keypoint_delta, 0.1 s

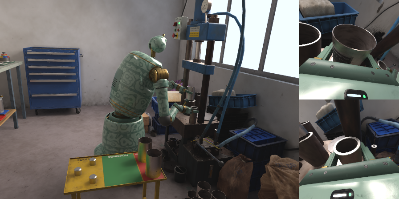R 433 575 1699, 88 21 43, 44 -1 -90, 62. L 437 470 1928, 92 27 -29, -25 -17 -95, 84. Base. Camera 1141, 1 28 96, 100 -5 0

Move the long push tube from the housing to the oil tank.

R499501501491500522511499476 L501500504502504512498496493 B500500500
